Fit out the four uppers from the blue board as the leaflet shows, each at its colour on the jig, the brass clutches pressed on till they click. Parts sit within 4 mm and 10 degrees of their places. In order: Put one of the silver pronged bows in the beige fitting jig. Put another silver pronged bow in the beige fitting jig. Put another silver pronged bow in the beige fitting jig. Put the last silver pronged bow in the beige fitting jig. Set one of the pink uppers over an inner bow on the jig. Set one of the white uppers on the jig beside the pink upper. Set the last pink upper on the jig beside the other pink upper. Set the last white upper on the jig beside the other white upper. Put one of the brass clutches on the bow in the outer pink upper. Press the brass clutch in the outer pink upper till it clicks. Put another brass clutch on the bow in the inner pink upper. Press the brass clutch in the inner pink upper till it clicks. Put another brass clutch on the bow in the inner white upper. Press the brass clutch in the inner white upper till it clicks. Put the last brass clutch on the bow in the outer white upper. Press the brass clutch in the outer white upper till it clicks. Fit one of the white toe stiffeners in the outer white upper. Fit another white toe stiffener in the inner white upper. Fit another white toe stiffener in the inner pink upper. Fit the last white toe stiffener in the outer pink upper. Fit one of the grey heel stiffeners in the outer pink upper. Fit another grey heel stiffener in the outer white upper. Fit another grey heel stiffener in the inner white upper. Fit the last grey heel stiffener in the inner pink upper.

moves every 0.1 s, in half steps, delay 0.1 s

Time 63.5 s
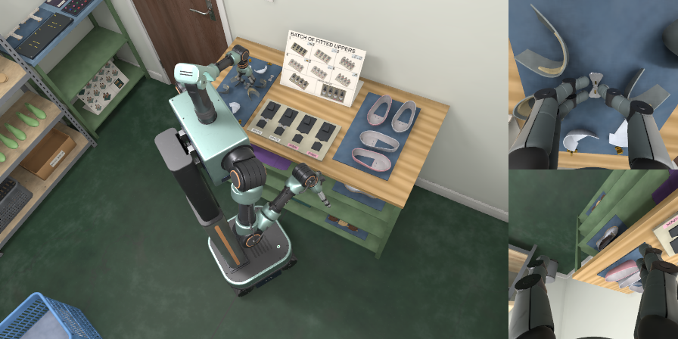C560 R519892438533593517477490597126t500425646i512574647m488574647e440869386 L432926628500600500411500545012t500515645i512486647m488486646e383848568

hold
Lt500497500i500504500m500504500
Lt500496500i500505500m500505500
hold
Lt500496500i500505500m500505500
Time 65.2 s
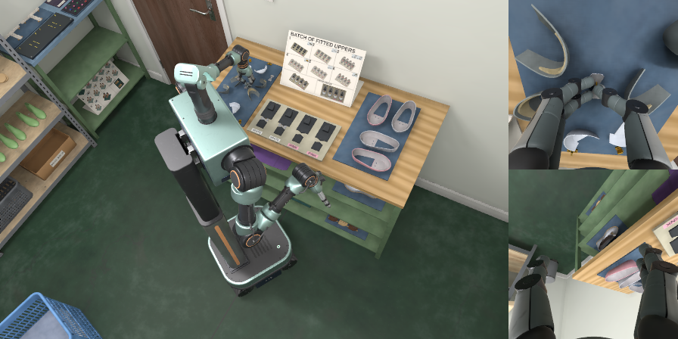C560 R519892438532593517477490597126t500425646i512574647m488574647e440869386 L432925628500600500411500545000t500509645i512493647m488493646e383848568

L509432481500486500500
L522426462502470499500
L534432440502452499500
L549452419500434500500t500494498i500505498m500505498
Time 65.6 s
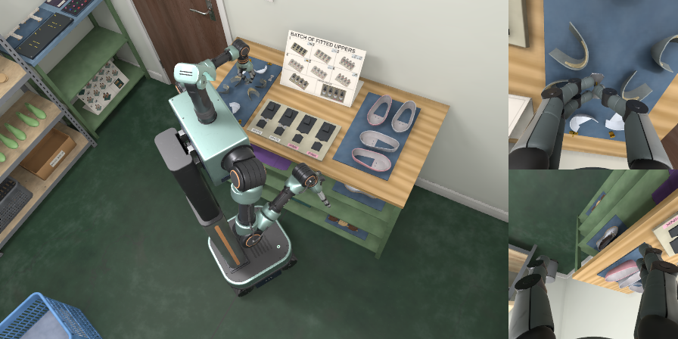C560 R519892438533593517477490597126t500425646i512574647m488574647e440869386 L436912623500600501405500531000t500509645i512493647m488493646e377844570

L557474406500422500500t500493497i500506497m500506497
L563488398499414498500
L566494393501410498500
L566498393501410498500
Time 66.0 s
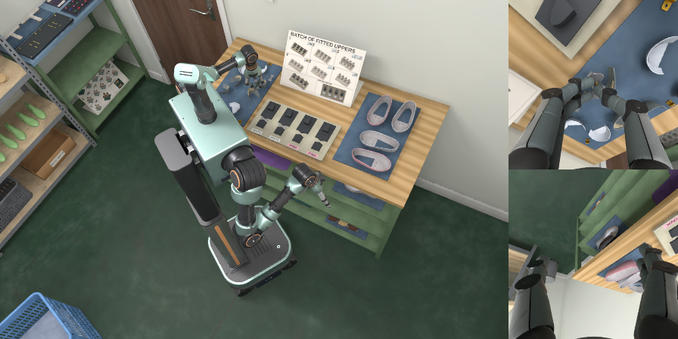C560 R519892438532593517477490597126t500425646i512574647m488574647e440869386 L448907603500600502403501475000t500509645i512493647m488493646e377849566

L567498390501408498500
L563498398499412498500
L557500406499420498500
L552504416501430498500
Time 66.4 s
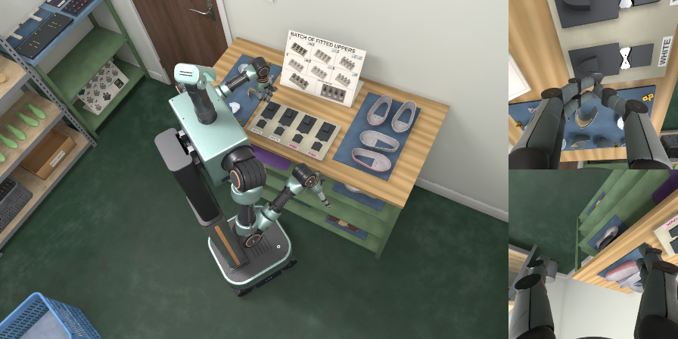C560 R519892438533593517477490597126t500425646i512574647m488574647e440869386 L462907581500600502437502422000t500509645i512493647m488493646e389863550

L543510429501440498500
L533516444499452498500
L523522458500466500500
L513522475500480500500
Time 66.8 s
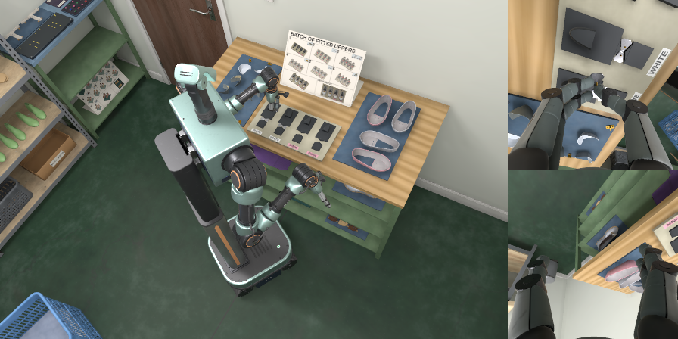C560 R519892438532593517477490597126t500425646i512574647m488574647e440869386 L470910568500600503473503404000t500509645i512493647m488493646e401870533

L505520488499490498500
L499512498
hold
L498498501502500499500
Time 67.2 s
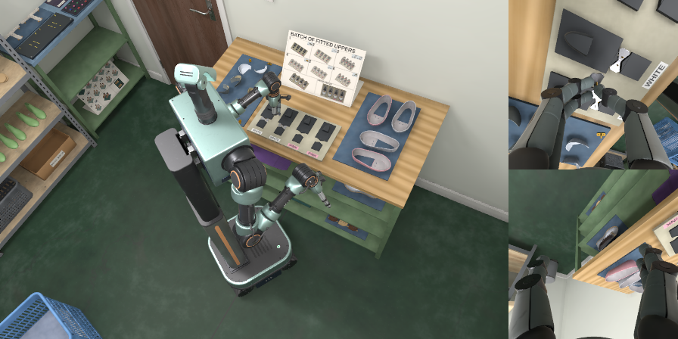C560 R519892438532593517477490597126t500425646i512574647m488574647e440869386 L472914565500600503480503402000t500509645i512493647m488493646e403871528

hold
hold
hold
hold
hold
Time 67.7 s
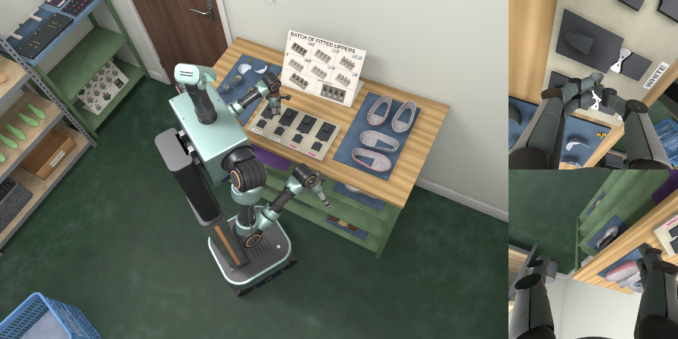C560 R519892438532593517477490597126t500425646i512574647m488574647e440869386 L472913566501600504480504402000t500509645i512493647m488493646e403871528

L498500501
hold
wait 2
B500500496
B499501485
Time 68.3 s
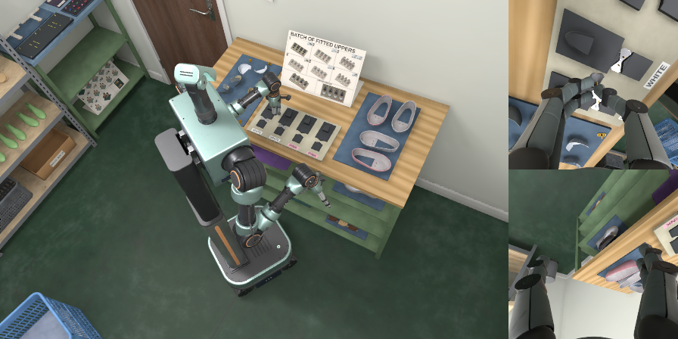C560 R519892438532593517477490597126t500425646i512574647m488574647e440869386 L472914566501600504480504402000t500509645i512493647m488493646e402871528

B497502468
B496502451
B495503440
B495503434
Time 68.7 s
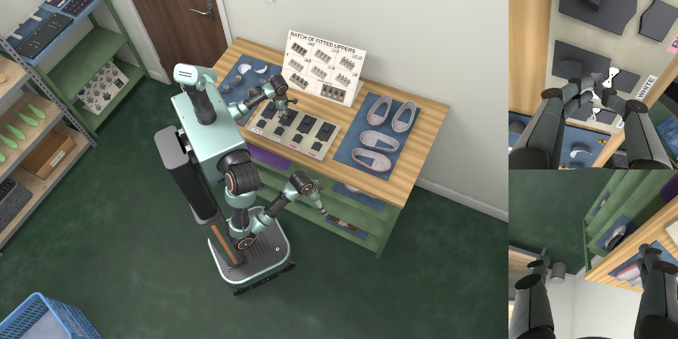C560 R515892427534593514488490599126t500425646i512574647m488574647e433869383 L483914559501600504469504405000t500509645i512493647m488493646e408871528

B495504433
B496503437
B496503448
B497502463
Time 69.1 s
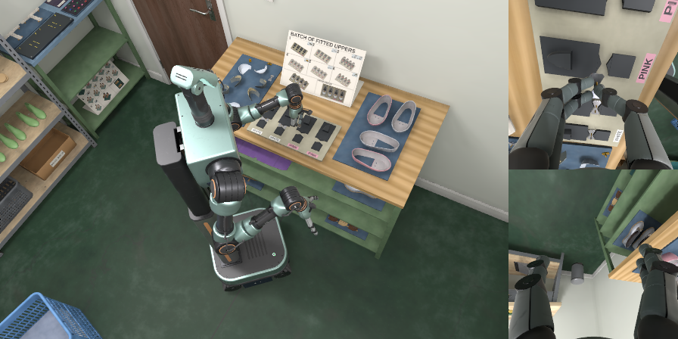C560 R506892407536593507506490599126t500425646i512574647m488574647e418869380 L499914543502600503452504412000t500509645i512493647m488493646e420871527

B498501482
hold
hold
hold
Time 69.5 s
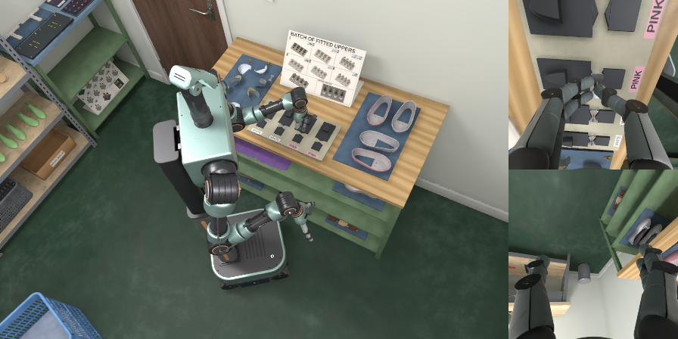C560 R503892403536593505511490599126t500425646i512574647m488574647e412869380 L503914539502600503448504415000t500509645i512493647m488493646e425871526

hold
hold
L494498499
L493500500
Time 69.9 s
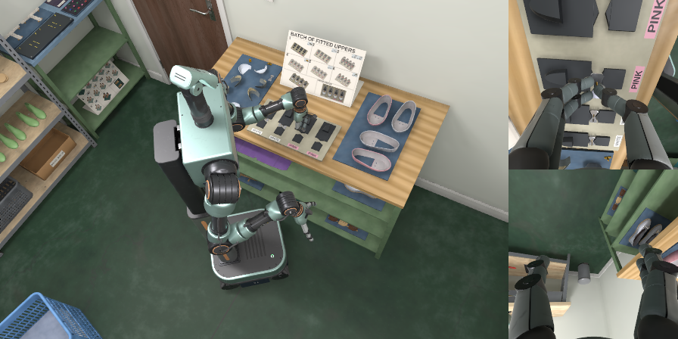C560 R504892403536593505511490599126t500425646i512574647m488574647e412869380 L503914539502600503448504415000t500509645i512493647m488493646e424871526

L493508500
L493514500
L494514499
L497510500
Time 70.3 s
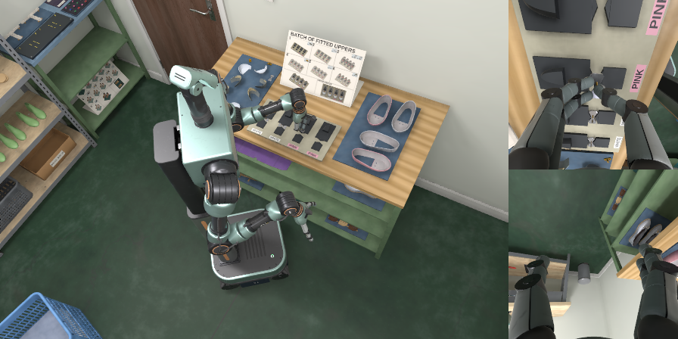C560 R504892403536593505511490599126t500425646i512574647m488574647e412869380 L501916539502600503448504415000t500509645i512493647m488493646e423871526

L497506500
hold
hold
hold
L499506498
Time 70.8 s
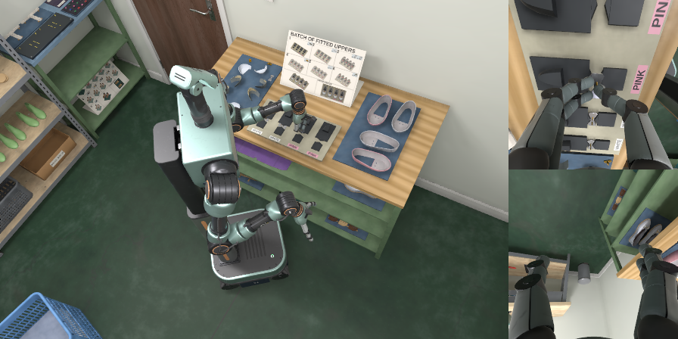C560 R504892403536593505511490599126t500425646i512574647m488574647e412869380 L501917539502600503448504415000t500509645i512493647m488493646e422871526

L500516500499500498500
L500524500
L498528501
L497524500
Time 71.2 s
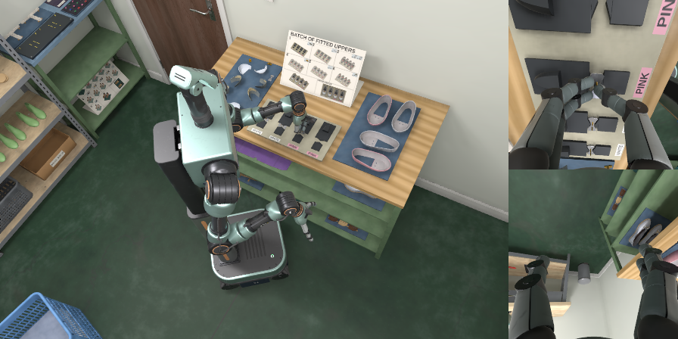C560 R504892403536593505511490599126t500425646i512574647m488574647e412869380 L501921539502600503448504415000t500509645i512493647m488493646e422871526

L497516500
Lt500496498i500503498m500503498
Lt500502499i500497499m500497499
Lt500505500i500494500m500494500
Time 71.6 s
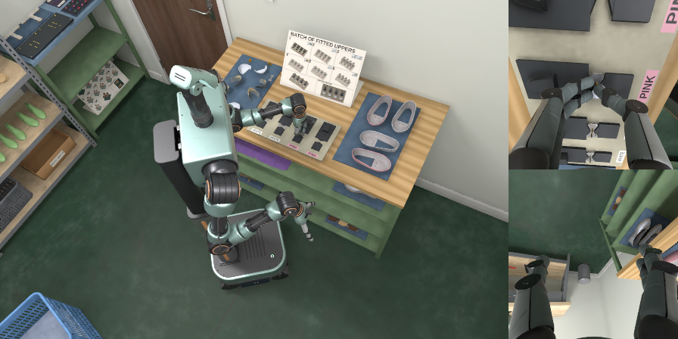C560 R504892403536593505511490599126t500425646i512574647m488574647e412869380 L501924539502600503448504415000t500509645i512493646m488493646e422872526

Lt500506501i500493501m500493501
Lm500495501
hold
Li500499500
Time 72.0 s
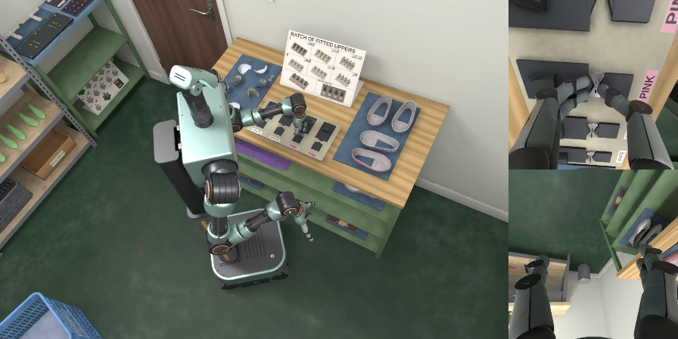C560 R504892403536593505511490599126t500425646i512574647m488574647e412869380 L501924539502600503448504415011t500515645i512486647m488486647e422872526

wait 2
L497486500
L498472504500498500500
L491456522500490500500
L482448546498478501500
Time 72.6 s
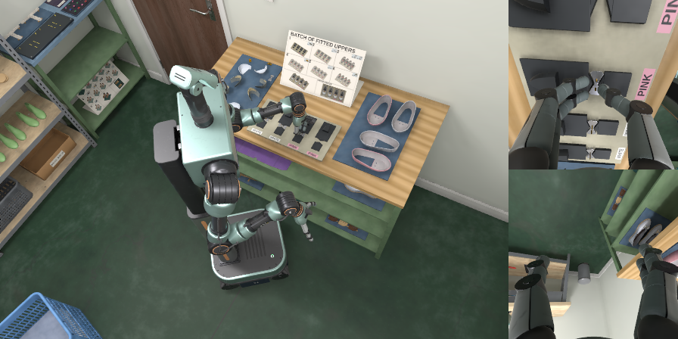C560 R504892403536593505511490599126t500425646i512574647m488574647e412869380 L501922539502600503448504415011t500515646i512486647m488486647e422872526

L470458577497464500500
L461474603497454500500
L457488616497448500500
L455494620497444500500
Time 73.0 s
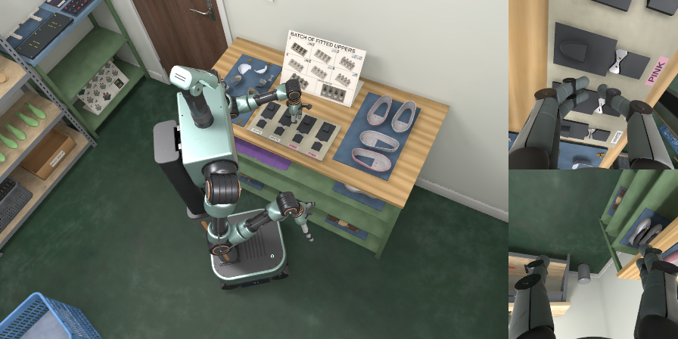C560 R504892403536593505511490599126t500425646i512574647m488574647e412869380 L496914554502600502470503405012t500515646i512486647m488486647e416866545

L454498623499440498500
L454498623499440498500
L455498620497442500500
L453496622498442501500
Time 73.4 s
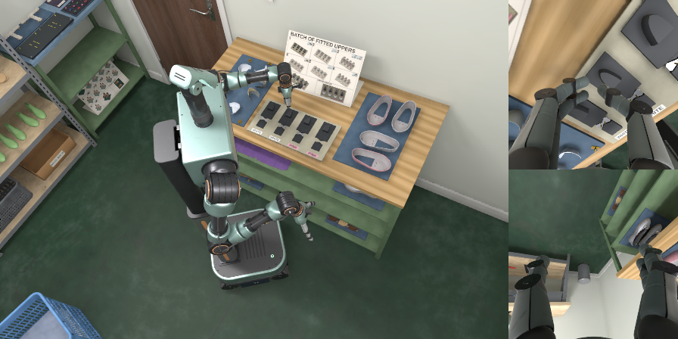C560 R503892403536593505511490599126t500425646i512574647m488574647e412869380 L487913580502600501512501401012t500515646i512486647m488486647e407850569

L454496623500442500500
L454498623500442500500
L456498622500442500500
L455498620500444500500
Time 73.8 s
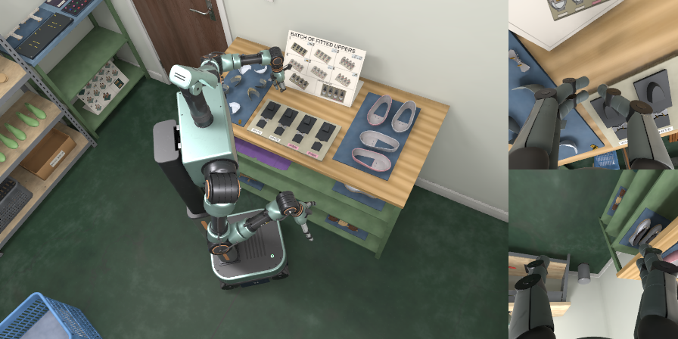C560 R503892403536593505511490599126t500425646i512574647m488574647e412869380 L477913606501600500551500414012t500515646i512486647m488486647e404835581

L459498607500450500500
L462498597500454500500
L469500575500462500500
L475502558501470502500
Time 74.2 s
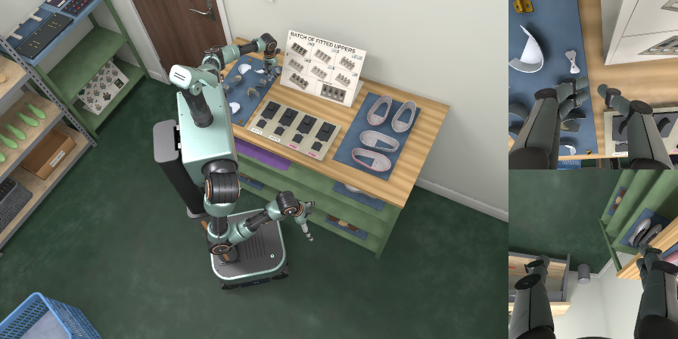C560 R503892403536593505511490599126t500425646i512574647m488574647e412869380 L469913630501600499580499440012t500515646i512486647m488486647e408831584

L484504536501482502500
L490504520501490502500
L493502508
L497498502503498500500
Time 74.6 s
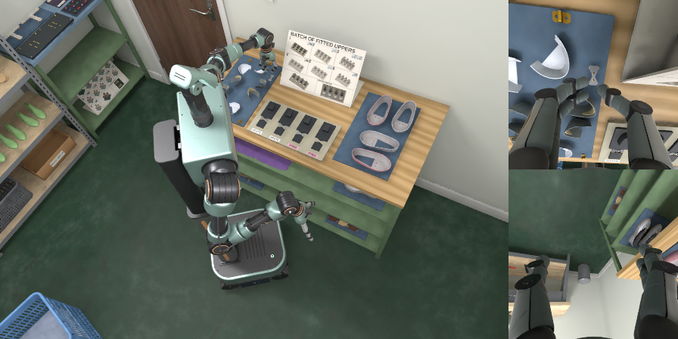C560 R504892403536593505511490599126t500425646i512574647m488574647e412869380 L465914639500600499588499453012t500515646i512486647m488486647e414833583

hold
hold
hold
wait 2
L499496496
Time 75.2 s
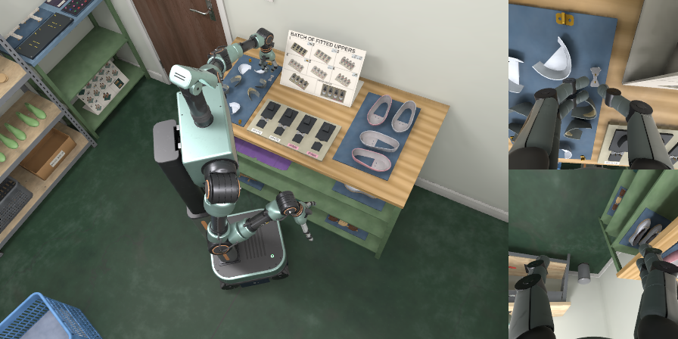C560 R503892403536593505511490599126t500425646i512574647m488574647e412869380 L465915640500600500589500454012t500515646i512486647m488486647e414833583

hold
hold
hold
L498506494
L498516494
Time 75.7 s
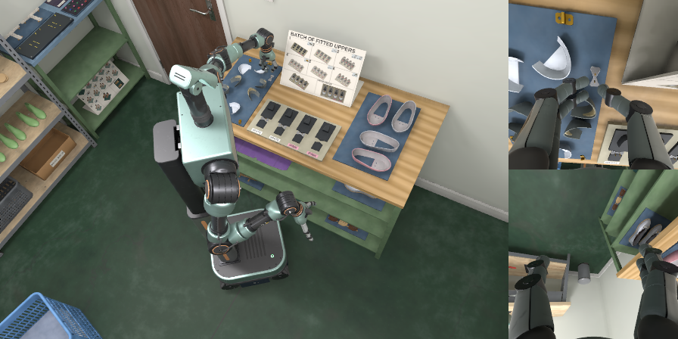C560 R503892403536593505511490599126t500425646i512574647m488574647e412869380 L465915640500600500589500454012t500515646i512486647m488486647e414833583

L496530495499500498500
L496538495
L498540494
L499534496
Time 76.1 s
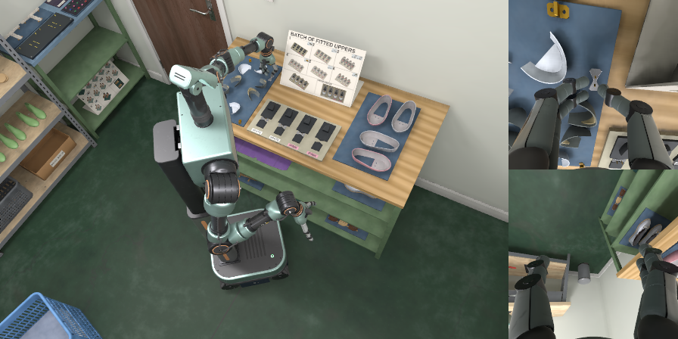C560 R503892403536593505511490599126t500425646i512574647m488574647e412869380 L465922639501600499589499454012t500515646i512486647m488486647e417836581

L499522498
L499514498
hold
hold
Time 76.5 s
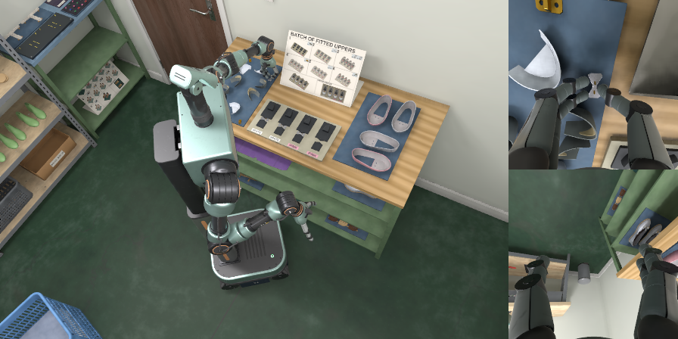C560 R504892403536593505511490599126t500425646i512574647m488574647e412869380 L465927639501600499589499454012t500515646i512486647m488486647e422838579

hold
Lt500496500i500505500m500504500
Lt500495500m500505500
L498498497t500495500i500505500m500505500
Lt500495500i500506500m500505500
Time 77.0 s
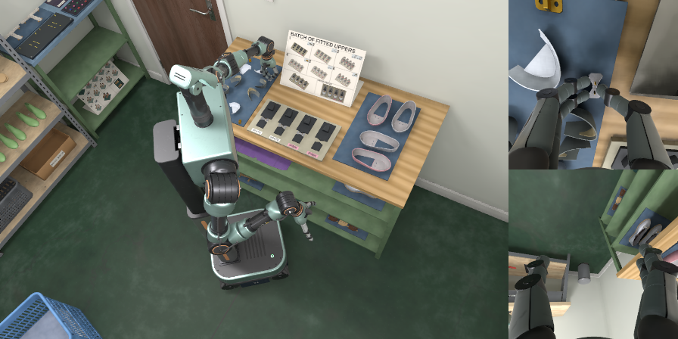C560 R503892403536593505511490599126t500425646i512574647m488574647e412869380 L465927639501600499589499454006t500512646i512489647m488488647e422838579

Lt500495500i500506500m500501500
Lt500498499i500502499m500501499
Lt500496498i500502498m500503498
Lt500494496i500503497m500506497
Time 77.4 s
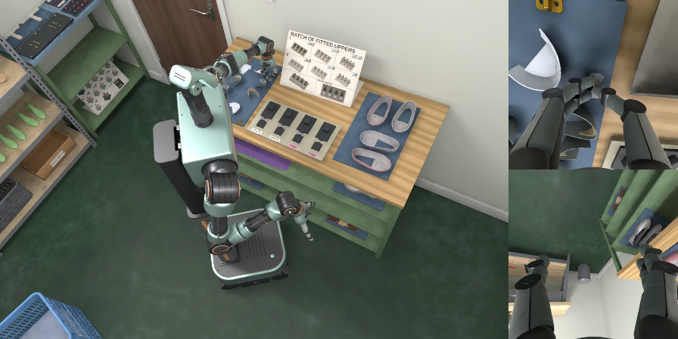C560 R503892403536593505511490599126t500425646i512574647m488574647e412869380 L465927639501600500589499454000t500509646i512493647m488490647e421838579

Li500504498
Lt500493497i500505498m500507498
Lt500493497
hold
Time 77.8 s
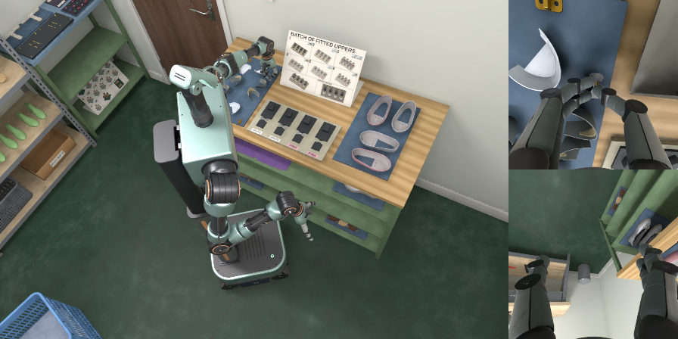C560 R504892403536593505511490599126t500425646i512574647m488574647e412869380 L465927639501600499589499454000t500508645i512493646m488491646e422838579

hold
L499486498
L500470497
L504446489502506499500
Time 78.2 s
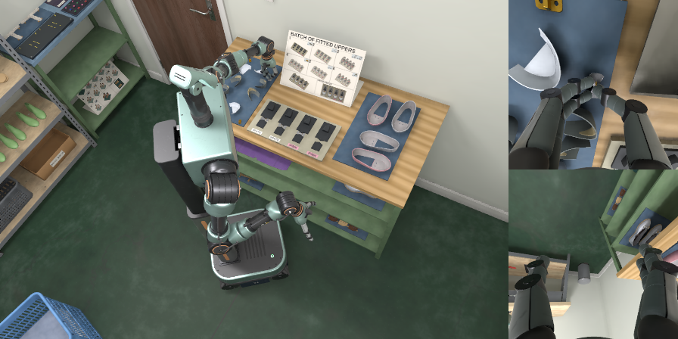C560 R504892403536593505511490599126t500425646i512574647m488574647e412869380 L465926638501600499589499454000t500508645i512493646m488491647e421838579

L511430472502512499500
L526432441500524500500t500494497i500504498m500505497
L540450413500534500500i500505498m500506497
L552470392500542500500t500493497
